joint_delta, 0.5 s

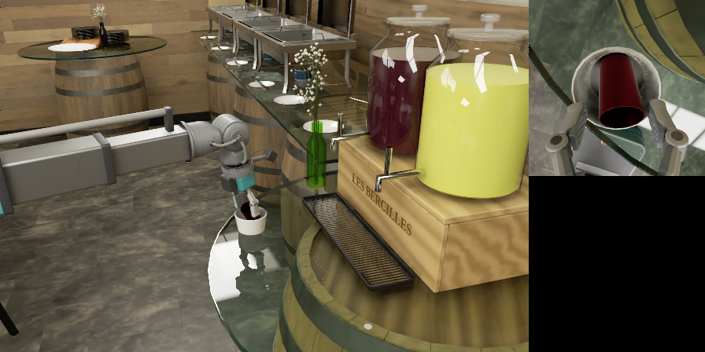R joints -16 153 133 2 -80 169, 820 221 56, 16 8 -98, 44 -90 0, 48. Torso joints 662. Camera 622 -752 574, 22 89 -40, 97 -25 -3

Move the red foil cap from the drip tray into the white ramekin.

R513454454550705486521
